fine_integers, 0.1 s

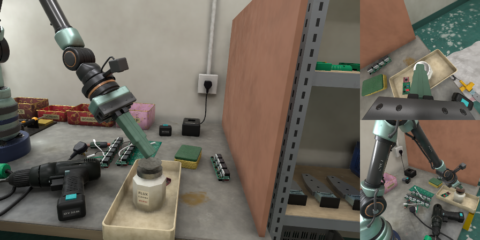R 227 -455 869, 31 -62 -72, -95 -20 -24, 0. Camera -8 -811 1057, 64 72 -28, 76 -65 5
22656,-45505,86908,20002,-17777,10088,0

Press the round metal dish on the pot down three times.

22003,-44096,89708,20002,-17777,10088,4000
